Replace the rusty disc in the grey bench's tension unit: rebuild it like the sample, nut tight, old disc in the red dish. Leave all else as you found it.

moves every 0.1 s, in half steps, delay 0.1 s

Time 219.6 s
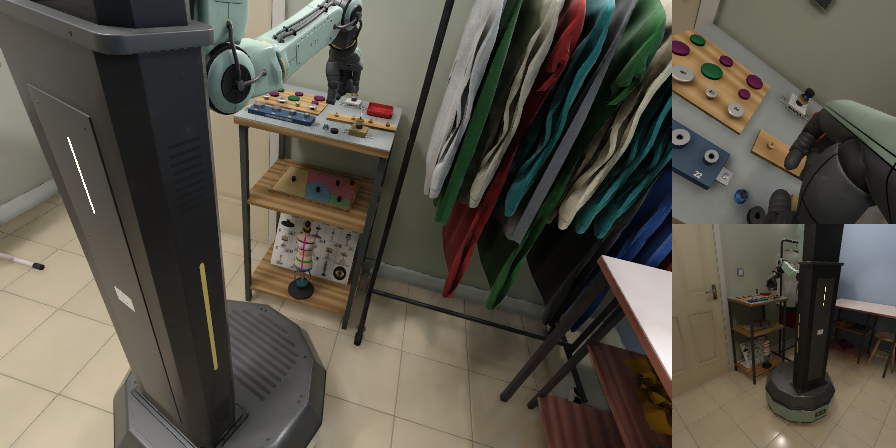C537 R507579490501600498527501596015t523533629i523580631m508552589r487549580e456542392

R484558502
R494558500500496500500
R500544500
R500526500
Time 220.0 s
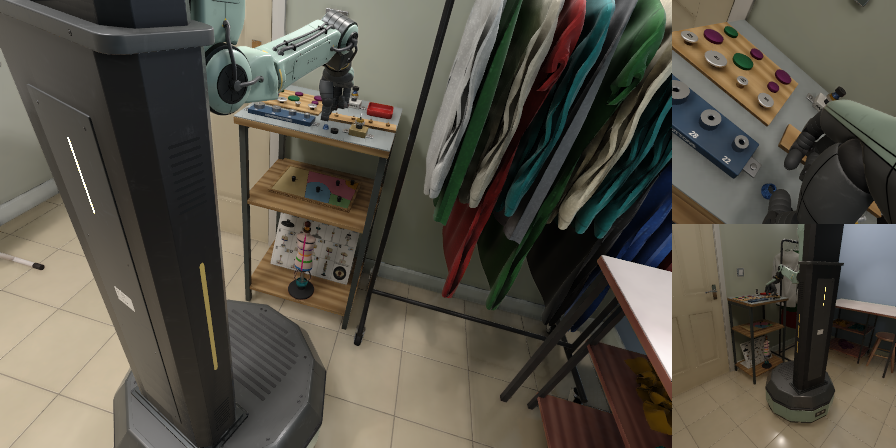C537 R504591491500600498517502598015t523533629i523580631m508552589r487549580e455542391

R500512500
hold
hold
R500504500
R500510500
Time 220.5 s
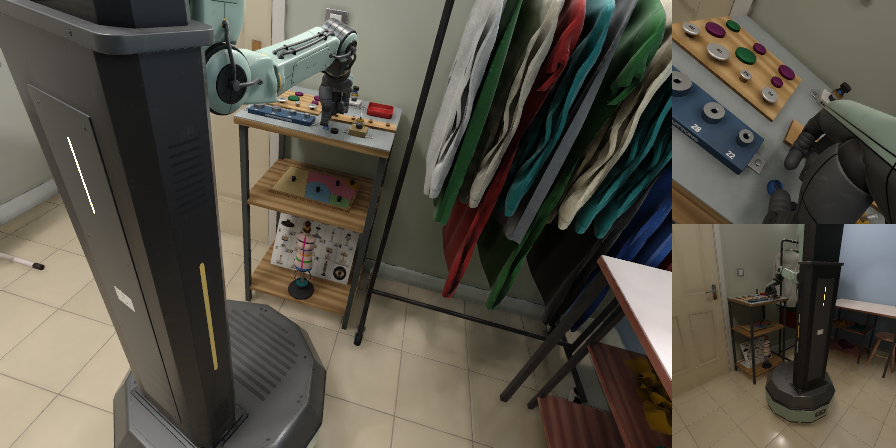C537 R504593491500600498518502598015t523533629i523580631m508552589r487549580e455542391

R499514499
R499518499
R500516500
R500512500
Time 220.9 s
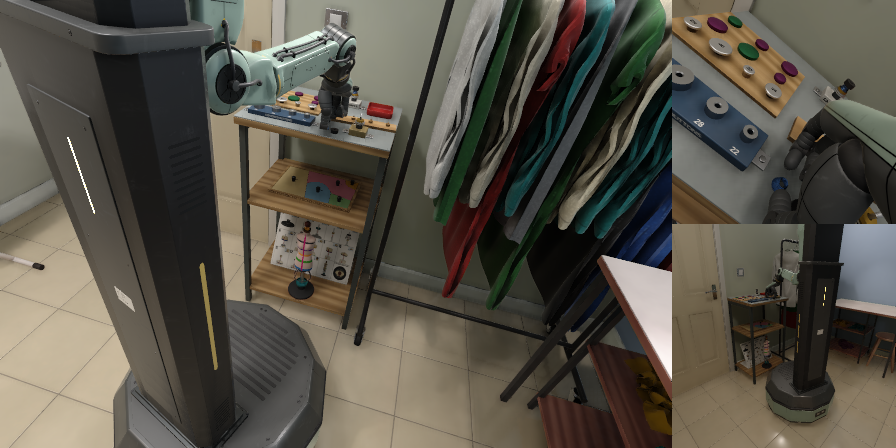C537 R504596491500600498518502598015t523533629i523580631m508552589r487549580e455542390

hold
hold
Rt500501500i500498500
Rt500504500i501495500
Rt500504500
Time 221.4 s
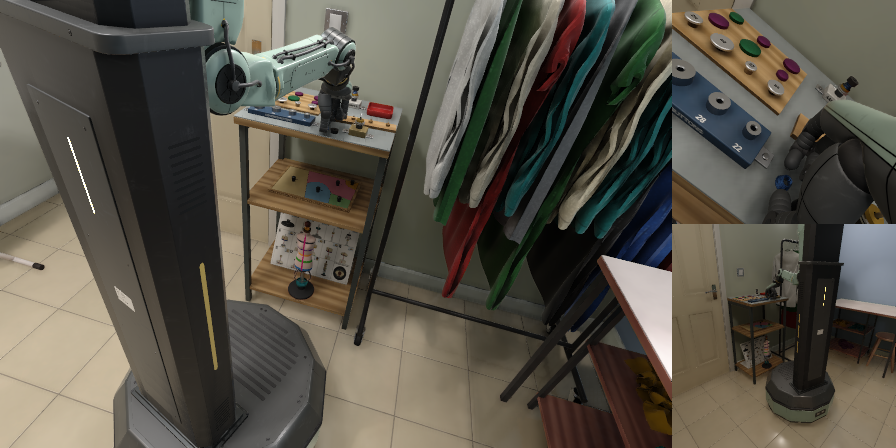C537 R504597491500600498518502598015t523533629i523580630m508552589r487549580e455542390

Rt500504500i501495500
Ri500495500
Rt499502500i500495500
Rt499502500i500495500
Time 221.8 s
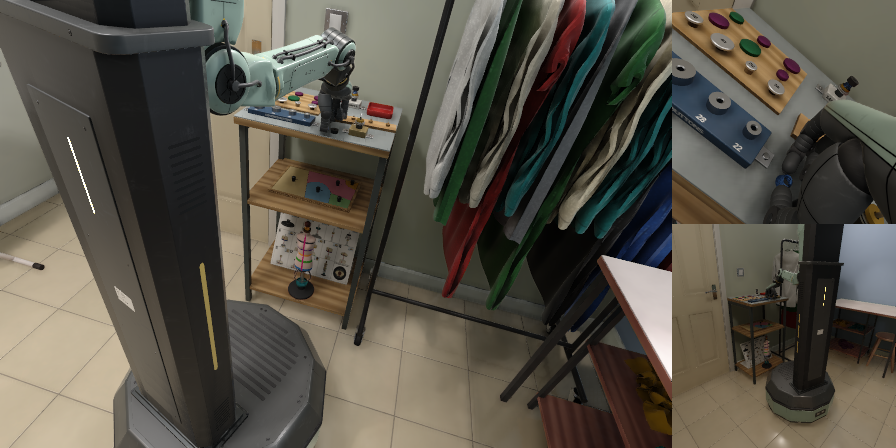C537 R504598491500600498518502598006t523537629i524573630m508552589r487549580e455542390

Rt500503500i501495500
Rt500499500i500500501
Rt500501498i500498498m500500499r500500499
Rt501504497i501496497m500500496r500500497
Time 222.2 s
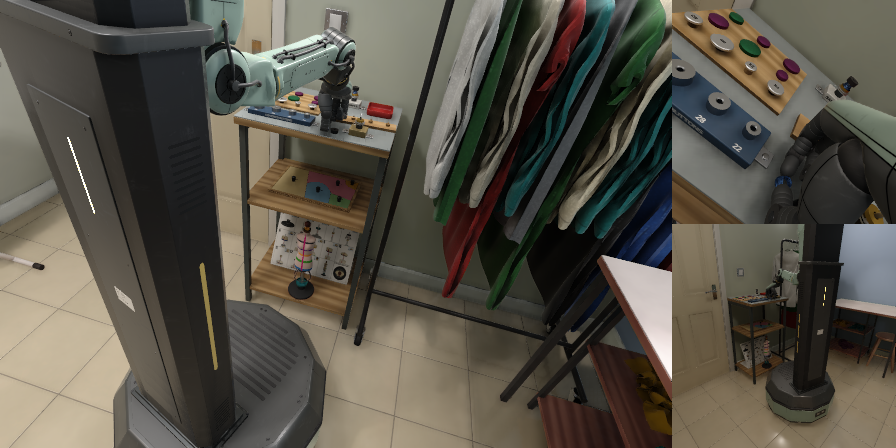C537 R504597491500600498518502598003t522538629i525569631m508552589r487549580e455542390

Rt501506497i501494497r500500496
Ri501495498m500500496
Rt501508498i501494498m500500496r500500497
Ri501494497m500500496r500500497
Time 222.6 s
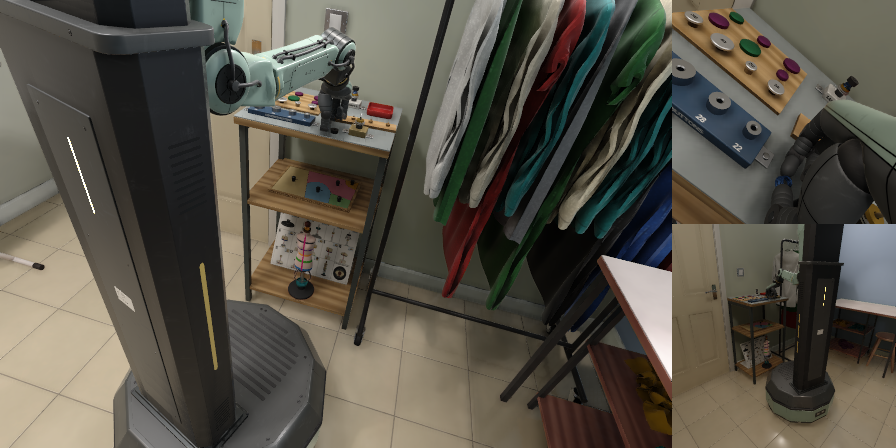C537 R504598491500600498518502598004t522538628i525569630m508553585r487549576e455542390

Rm500500496r500500497
Ri501493497m500500496r500501497
hold
Rm500500497r500501497
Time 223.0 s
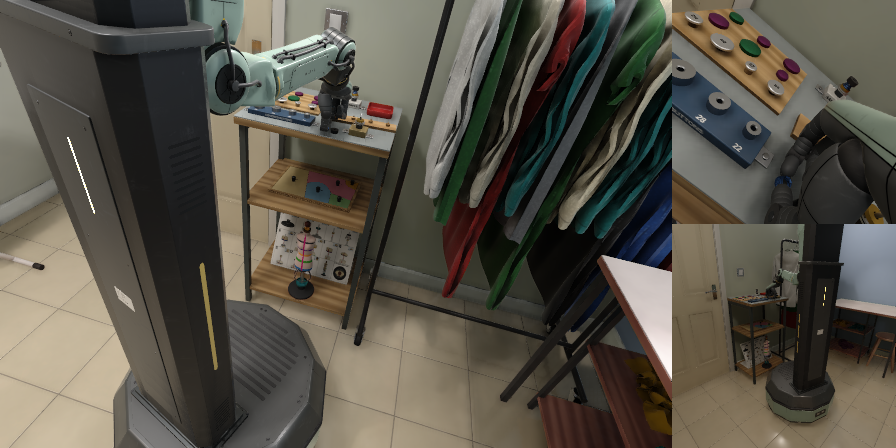C537 R504597491500600498518502598003t522538629i524569631m508553580r487549572e455542390

R500500500
Rm500501498r500501497
hold
R500498500
